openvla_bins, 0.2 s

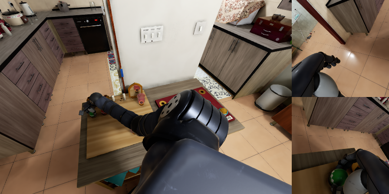R -379 116 832, 0 68 73, -88 -35 33, 34, tips 15 21 124, 24 70 125, 6 70 125, -10 40 64, -21 39 57. L -469 447 170, 0 68 73, 96 21 -20, 96, tips 15 12 123, 21 -106 124, 4 -106 125, -13 -107 122, -28 -104 102. Base. Head -61 47. Camera 726, 0 -68 -73

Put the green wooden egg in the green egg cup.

129 122 121 128 128 128 51 128 128 129 128 127 128 128 127 129 128 128 126 129 128 126 128 128 128 128 128 128 255 128 128 128 128 128 128 128 128 128 128 128 128 128 128 128 128 128 128 128 128
